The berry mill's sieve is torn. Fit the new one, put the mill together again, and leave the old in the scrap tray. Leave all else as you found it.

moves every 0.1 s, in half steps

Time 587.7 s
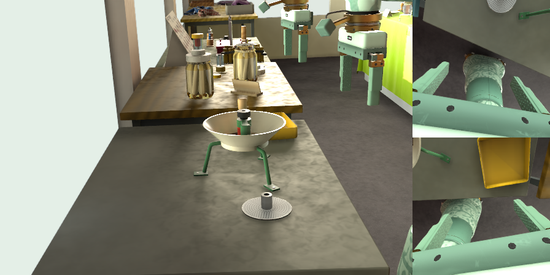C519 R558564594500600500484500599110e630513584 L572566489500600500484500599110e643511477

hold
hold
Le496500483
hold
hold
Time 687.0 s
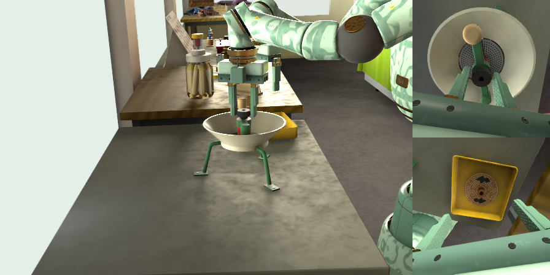C519 R538588616500600499452500587110e600563640 L518588538500600500596500470039e571537488

L500500498500392500500e497494497
L502500500500392500500
L500498500500390500500
L502498500500390500500
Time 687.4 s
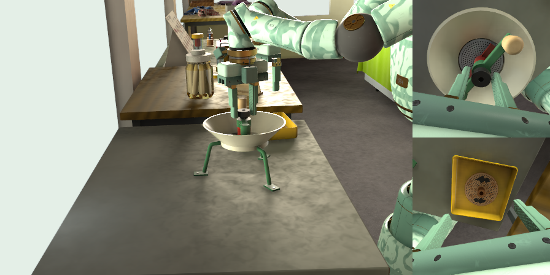C519 R538588616500600499452500587110e600563640 L518588538500600500592500539039e571536488

L500498498500392500500
L502500498502392500500
L502500500502390500500
L500498500500390500500
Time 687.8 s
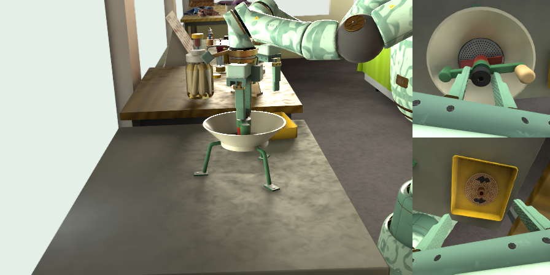C519 R538588616500600499452500587110e600563640 L518588538500600500526500596039e571536488

L500498500500392500500
L500498500500392500500
L502500500502390500500
L502498500502390500500
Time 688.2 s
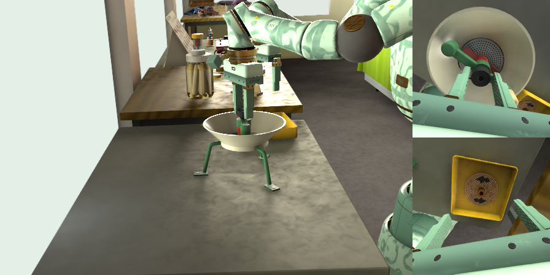C519 R538588616500600499452500587110e600563640 L518588538500600500449500586039e571536489

L502500500500392500500
L500500500500392500500
L500498500500406500461
L502498498500478500500
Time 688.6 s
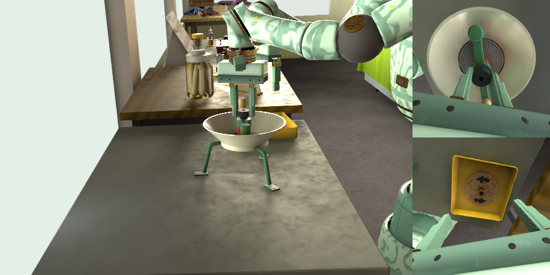C519 R538588616500600499452500587110e600563640 L518588538500600500406500534030e571537489

L500498500500560500500
L500498500500602500500
L500498500500610500500
L500498500500610500500
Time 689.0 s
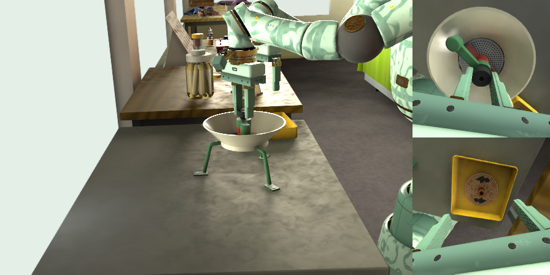C519 R538588616500600499452500587110e600563640 L518588538500600500451500587030e571537489

L500498500500608500500
L500498500500608500500
L500498500500610500500
L500498500500610500500
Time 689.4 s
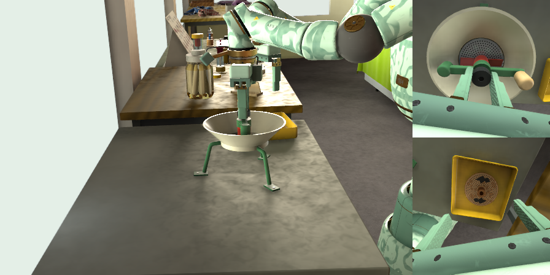C519 R538588616500600499452500587110e600563640 L518588538500600500529500596030e571537488

L500498500500608500500
L500498500500608500500
L500498500500610500500
L500498500500610500500
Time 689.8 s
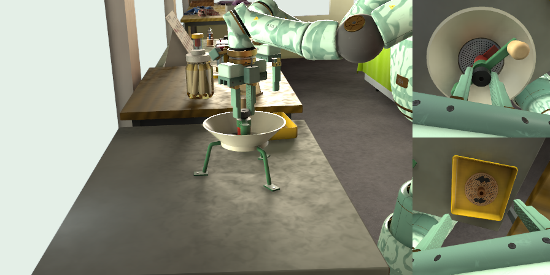C519 R538588616500600499452500587110e600563640 L518588538500600500589500545030e571537488

L500498500500608500500
L500498500500608502500
L500498500500610502500
L500498500498610500500
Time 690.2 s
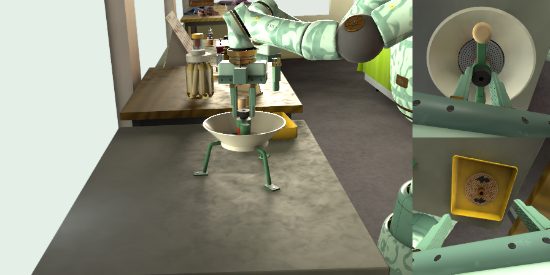C519 R538588616500600499452500587110e600563640 L518588538500600500595500468030e571536488

L500498500498610500500
L500498500500608500500
L500498500500608500500
L500498500500610502500
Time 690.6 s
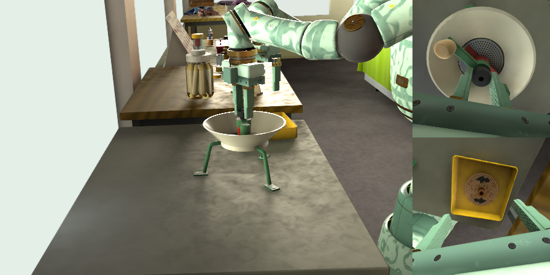C519 R538588616500600499452500587110e600563640 L518588538500600500543500410030e571536488

L500498500500610502500
L500498500500610500500
L500498500500608500500
L500498500500610500500
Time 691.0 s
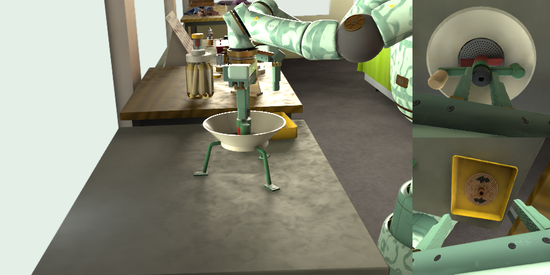C519 R538588616500600499452500587110e600563640 L518588538500600500465500406030e571536488

L500498500500610500500
L500498500500608500500
L500498500500602500500
L500498500500564502500
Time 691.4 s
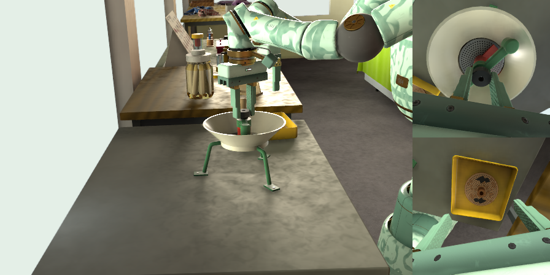C519 R538588616500600499452500587110e600563640 L518589538500600500410500455030e571536488

L500498500500524502500
L500498500500504500500
hold
hold
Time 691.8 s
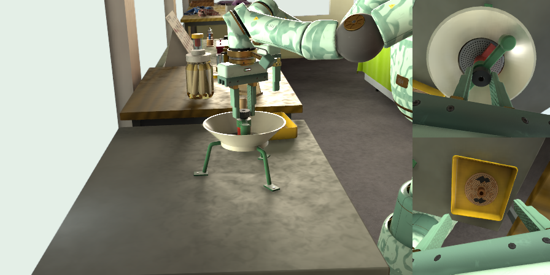C519 R538588616500600499452500587110e600563640 L518589538500600500409500460030e571536488

L500498500500456502510
L500498500500410502509
L500498500500392500500
L502500500500392500500
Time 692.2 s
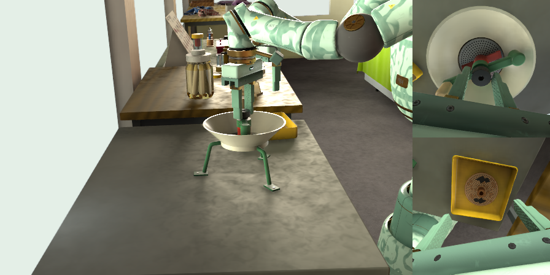C519 R538588616500600499452500587110e600563640 L518588538500600500448500414039e571536488

L502500500500390500500
L502500500500390500500
L500500500500390500500
L500498500500390500500
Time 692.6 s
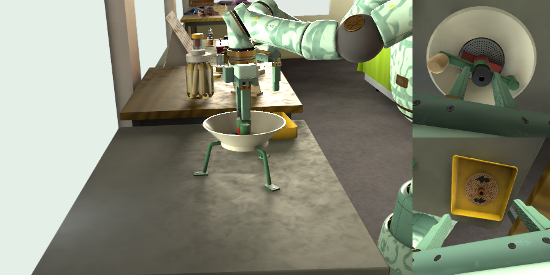C519 R538588616500600499452500587110e600563640 L518589538500600500526500404039e571536489

L502498500500392500500
L502498500500392502500
L500500500500390502500
L500500498502390500500e497496495
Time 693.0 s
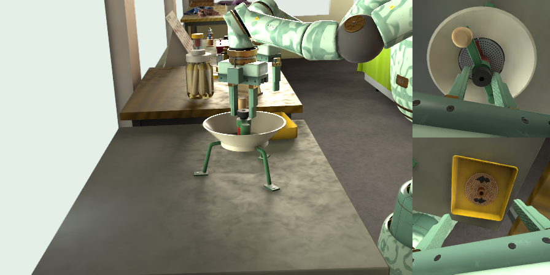C519 R538588616500600499452500587110e600563640 L518588538500600499582500443039e571537489

L502500500502392500500
L500498498500392500500
L502498500500390500500
L502498500500390500500
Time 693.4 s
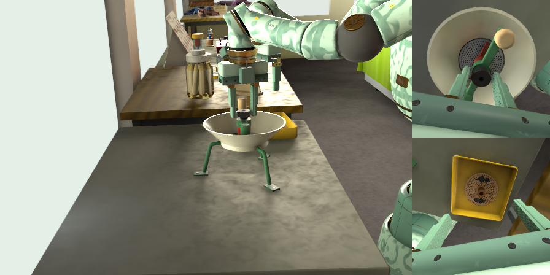C519 R538588616500600499452500587110e600563639 L518588538500600500598500520039e571536488

L502500500500392500500
L500500498500392500500
L500498500502390500500
L500498500502390500500
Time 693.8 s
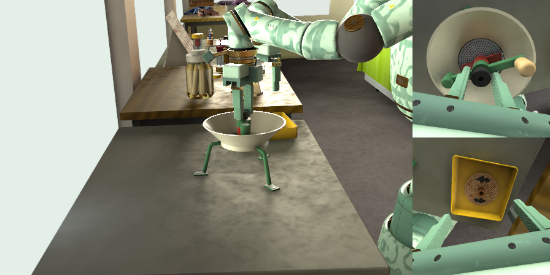C519 R538588616500600499452500587110e600563639 L518588538500600500545500589039e571536489

L500498500500390500500
L502500500500392500500
L502498500500392500500
L502498498502392500500
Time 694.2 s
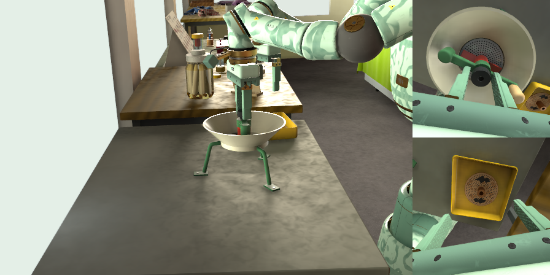C519 R538588616500600499452500587110e600563639 L518588538500600500477500597039e571537489

L500498500502390500500
L500500500500390500500
L502500500500392500500
L502500500500406500461
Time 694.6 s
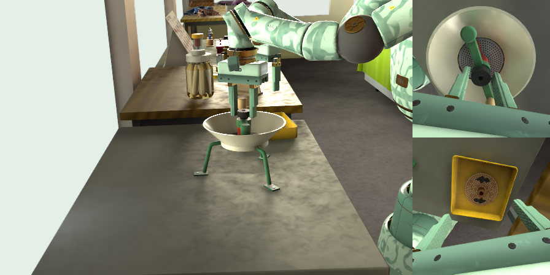C519 R538588616500600499452500587110e600563639 L518588538500600500410500543039e571537489

L500500498500480500500
L500498500500562500500
L500498500500604500500
L500498500500612500500
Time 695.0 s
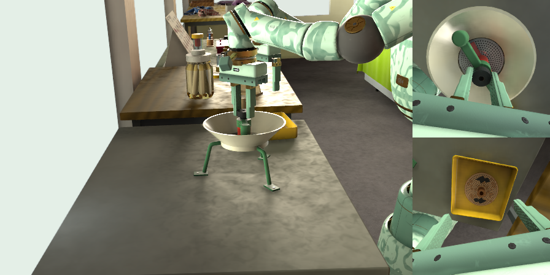C519 R538588616500600499452500587110e600563639 L518589538500600500435500576029e571537489

L500500500500614500500
L500500500500614500500
L500500500500612500500
L500500500500612500500
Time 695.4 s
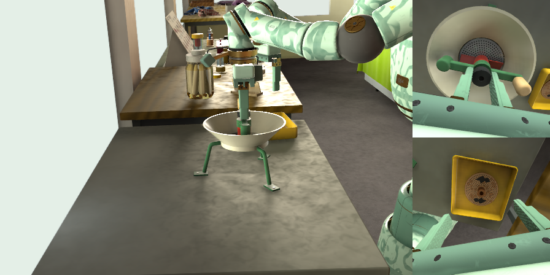C519 R538588616500600499452500587110e600563639 L518589538500600500513500599029e571537489

L500498500500612500500
L500498500500612500500
L500498500500612502500
L500498502500612502500
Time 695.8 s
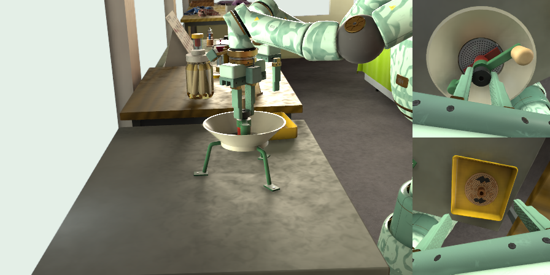C519 R538588616500600499452500587110e600563639 L518589537500600500581500558029e571537488

L500498502500612500500
L500498502500610500500
L500498502500592502500
L500498502500574502500
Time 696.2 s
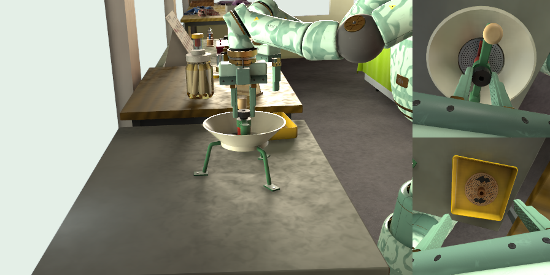C519 R538588616500600499452500587110e600563639 L518589537500600500599500489029e571537488

L500498500500566500500
L500498502500566500500
L500498502500564502500
L500498502500564502500
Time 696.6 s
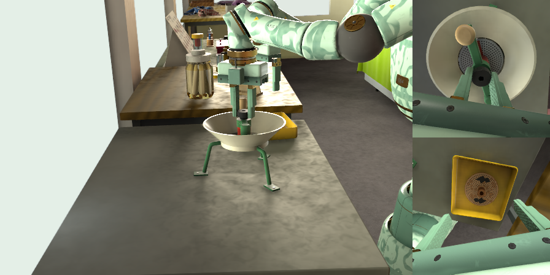C519 R538588616500600499452500587110e600563639 L518589537500600500584500445029e571536488

L500498500500564500500
L500498500500564500500
L502498500500564502500
L502498500500564502500
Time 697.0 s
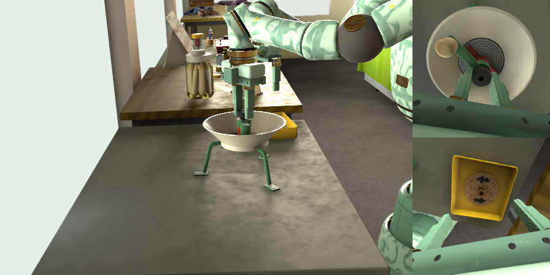C519 R538588616500600499452500587110e600563639 L518589538500600500551500414031e571536488

L500500500500488500500
hold
hold
hold
hold
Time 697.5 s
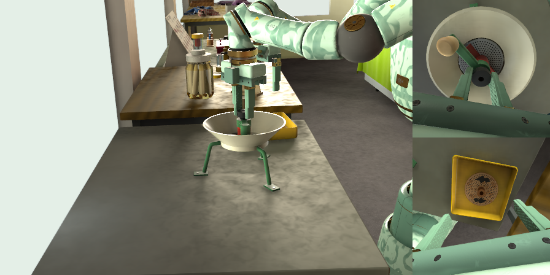C519 R538588616500600499452500587110e600563639 L518589538500600500560500420030e571536488

L500500500500512498500
L500500500500526498500
L500500500500532500500
L500500500500530500500
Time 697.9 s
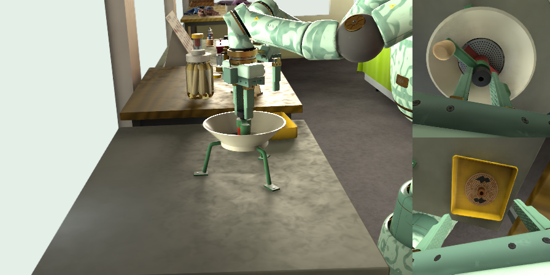C519 R538588616500600499452500587110e600563639 L518589538500600500550500413030e571536488

L500500500500520500500
hold
hold
L500498500500502500513
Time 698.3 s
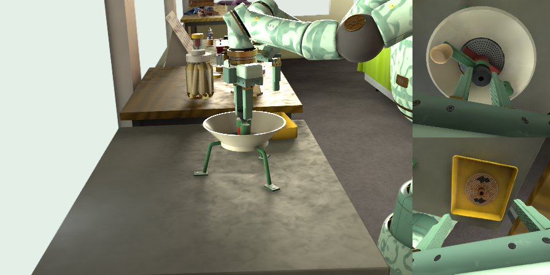C519 R538588616500600499452500587110e600563639 L518589538500600500540500408030e571536488

hold
hold
L502494498500502500500
L502476498
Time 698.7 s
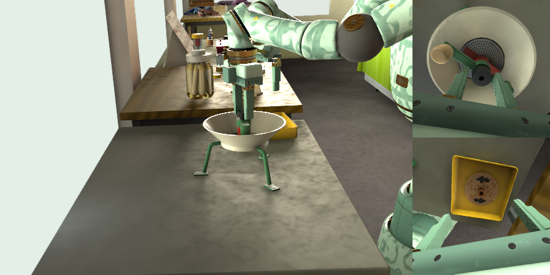C519 R538588616500600499452500587110e600563639 L518588538500600500539500408043e571536488

L501456496500500500540
L503442476500500500540
L509438453500500500537
L515456425
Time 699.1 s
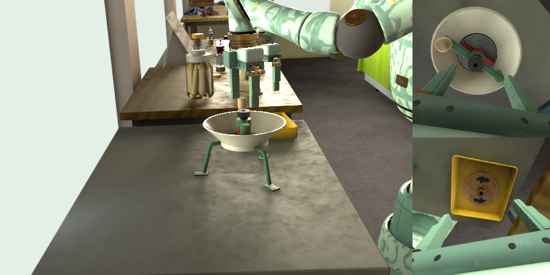C519 R538588616500600499452500587110e600563639 L519577533500600500539500408101e569533482

L517482405
L519498396
L519500396
L518500410
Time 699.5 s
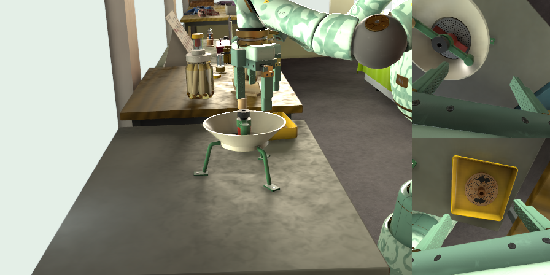C519 R538588616500600499452500587110e600563639 L522575512500600500539500408110e572535462

L514502427
L511502451
L507500471
hold
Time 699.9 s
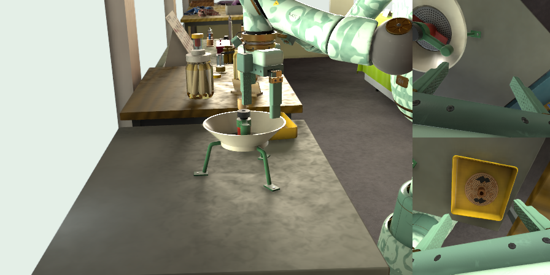C519 R538588616500600499452500587110e600563639 L525575501500600500539500408110e576535453

hold
hold
hold
hold
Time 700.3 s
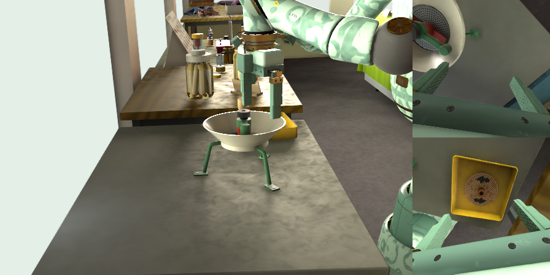C519 R538588616500600499452500587110e600563639 L525575501500600500539500408110e576535453

hold
hold
hold
hold
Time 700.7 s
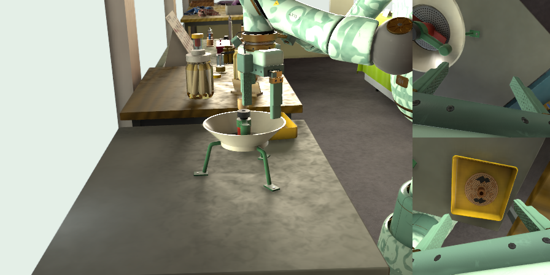C519 R538588616500600499452500587110e600563639 L525575501500600500539500408110e576535453

done
